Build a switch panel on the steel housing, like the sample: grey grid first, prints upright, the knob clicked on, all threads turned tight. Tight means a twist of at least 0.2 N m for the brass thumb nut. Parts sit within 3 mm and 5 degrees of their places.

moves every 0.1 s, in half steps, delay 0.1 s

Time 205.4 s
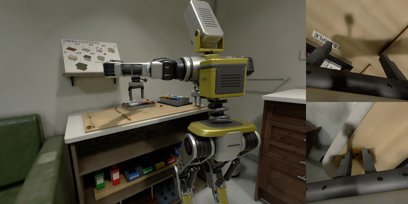C510 R592563533500600500402500519023e661505511 L467539507500600500437500423110e444486439

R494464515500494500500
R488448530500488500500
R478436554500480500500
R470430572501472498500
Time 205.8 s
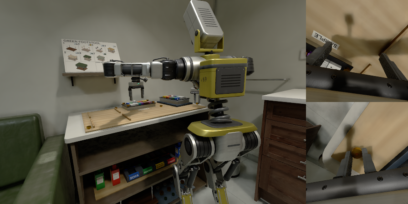C510 R591557535500600500401500516023e659502512 L467539507500600500437500423110e444486439

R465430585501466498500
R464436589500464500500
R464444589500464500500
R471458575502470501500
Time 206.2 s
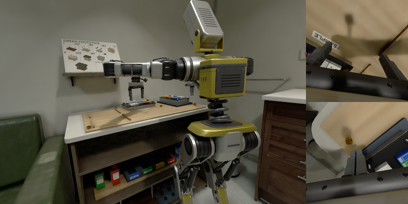C510 R584541553500600499400500491000e646494518 L467539507500600500437500423110e444486439

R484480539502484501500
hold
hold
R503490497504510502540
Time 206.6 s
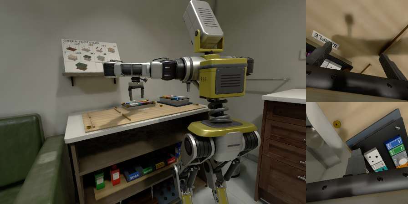C510 R580535563500600499403500477000e637490520 L467539507500600500437500423110e444486439

R509484493508524501540
R518492488515544500540
R527510483522564498540
R533526479525574497540
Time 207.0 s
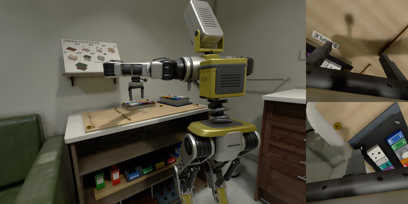C510 R582533562500600506400500495000e641490519 L467539507500600500437500423110e444486439

R535534478526578494540
R538536477526578489511
R538538475523578486500
R537542474519578484500
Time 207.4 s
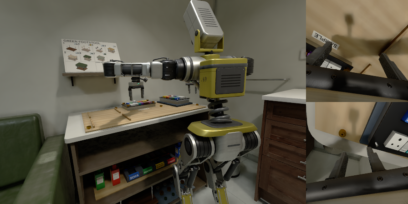C510 R589540557513597522413501549045e649492517 L467539507500600500437500423110e444486439

R535546473518572483500e482492506
R525546480512552486500e482480506
R515538489506530492500
R507524494502514496500
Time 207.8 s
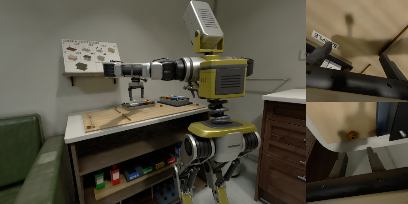C510 R596548552534591523444500583045e646492518 L467539507500600500437500423110e444487439

hold
hold
hold
R500508500
R499518502
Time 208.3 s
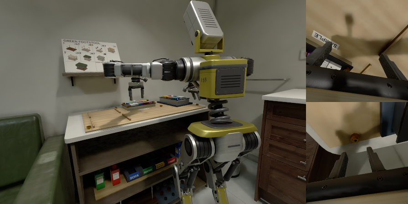C510 R598552551539590521452500588045e645493519 L467539507500600500437500423110e444487439

R499530502
R498538499
R498536499
R500530500
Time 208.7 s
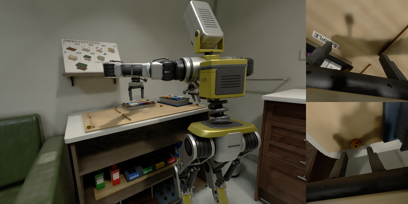C510 R597557551539590521452500588045e644496519 L467539507500600500437500423110e444487439

R500520500
R500514500
hold
R500502500
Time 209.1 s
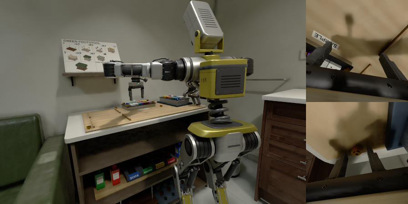C510 R597563551539590521452500588045e643498518 L467539507500600500437500423110e444487439

R500500500500500500460
R500500500500500500460
R500500500500500500467
hold
